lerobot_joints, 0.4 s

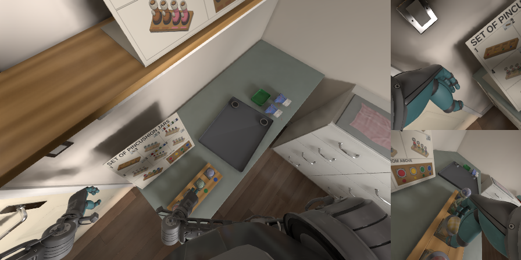R joints -17 -3 -69 96 -49 -114 121, 148 40 83, 1 0 -100, 48 -88 1, 51, tips 16 12 124, 24 78 125, 6 77 125, -10 43 56. L joints -23 118 -41 138 -12 -45 134, 296 429 209, 0 2 -100, -96 -28 -1, 29, tips 15 -25 124, 24 -69 125, 6 -69 126, -10 -40 66. Torso joints 613. Base. Head -19 69. Camera 213 -18 872, 34 -12 -93, -33 -94 0
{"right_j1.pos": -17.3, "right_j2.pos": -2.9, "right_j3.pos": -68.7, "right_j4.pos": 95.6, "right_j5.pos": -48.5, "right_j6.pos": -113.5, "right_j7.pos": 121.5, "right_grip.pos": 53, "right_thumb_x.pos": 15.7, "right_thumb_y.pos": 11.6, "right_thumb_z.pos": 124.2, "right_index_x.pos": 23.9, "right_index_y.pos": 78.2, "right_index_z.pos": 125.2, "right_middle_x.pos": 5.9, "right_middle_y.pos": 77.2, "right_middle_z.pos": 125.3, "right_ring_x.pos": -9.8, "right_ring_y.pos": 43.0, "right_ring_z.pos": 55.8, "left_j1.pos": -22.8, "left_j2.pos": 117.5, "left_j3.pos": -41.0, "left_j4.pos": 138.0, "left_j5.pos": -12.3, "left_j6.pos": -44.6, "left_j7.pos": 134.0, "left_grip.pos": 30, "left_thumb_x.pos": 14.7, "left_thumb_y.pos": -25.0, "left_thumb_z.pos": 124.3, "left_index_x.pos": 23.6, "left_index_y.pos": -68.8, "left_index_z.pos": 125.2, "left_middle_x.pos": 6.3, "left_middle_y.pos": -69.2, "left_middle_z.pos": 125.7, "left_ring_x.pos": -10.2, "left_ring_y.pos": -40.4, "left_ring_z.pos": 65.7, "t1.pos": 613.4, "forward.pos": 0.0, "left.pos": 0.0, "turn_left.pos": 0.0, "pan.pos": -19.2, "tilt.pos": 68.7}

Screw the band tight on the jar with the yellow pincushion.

{"right_j1.pos": -16.4, "right_j2.pos": -2.5, "right_j3.pos": -69.5, "right_j4.pos": 95.7, "right_j5.pos": -47.3, "right_j6.pos": -114.2, "right_j7.pos": 122.0, "right_grip.pos": 70, "right_thumb_x.pos": 15.7, "right_thumb_y.pos": 6.1, "right_thumb_z.pos": 124.2, "right_index_x.pos": 24.0, "right_index_y.pos": 87.0, "right_index_z.pos": 125.2, "right_middle_x.pos": 5.9, "right_middle_y.pos": 87.9, "right_middle_z.pos": 125.5, "right_ring_x.pos": -9.8, "right_ring_y.pos": 42.0, "right_ring_z.pos": 60.8, "left_j1.pos": -22.8, "left_j2.pos": 117.6, "left_j3.pos": -41.0, "left_j4.pos": 138.1, "left_j5.pos": -12.3, "left_j6.pos": -44.5, "left_j7.pos": 134.0, "left_grip.pos": 31, "left_thumb_x.pos": 14.6, "left_thumb_y.pos": -24.8, "left_thumb_z.pos": 124.4, "left_index_x.pos": 23.4, "left_index_y.pos": -69.2, "left_index_z.pos": 125.9, "left_middle_x.pos": 6.3, "left_middle_y.pos": -69.4, "left_middle_z.pos": 125.8, "left_ring_x.pos": -10.2, "left_ring_y.pos": -40.4, "left_ring_z.pos": 65.8, "t1.pos": 613.0, "forward.pos": 0.1, "left.pos": -0.1, "turn_left.pos": 0.0, "pan.pos": -19.1, "tilt.pos": 68.7}
